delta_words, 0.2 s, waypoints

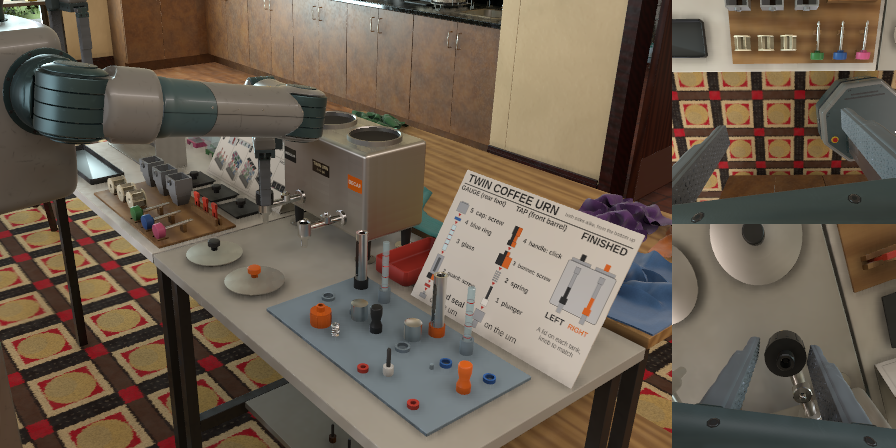R -171 662 1655, 0 100 0, -15 0 99, 55. L -650 359 1811, 0 100 0, 71 0 -71, 128. Base. Camera 790, 0 41 91, 100 -1 0

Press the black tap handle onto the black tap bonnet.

R up 14 away 1 tipaway 0 L right 0 tipaway 0 B500501500
